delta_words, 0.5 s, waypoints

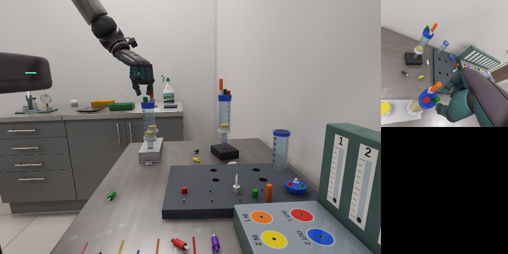R -154 50 729, 5 100 -1, 90 -5 -44, 11, tips 15 28 124, 15 65 126, 6 43 74, -10 40 66, -21 39 59. Base. Camera 290, -1 23 97, 100 3 0

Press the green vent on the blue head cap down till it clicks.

R right 3 down 18 away 2 tipnear 1 close 3t500502500i500498500m500500500r500500500l500500499
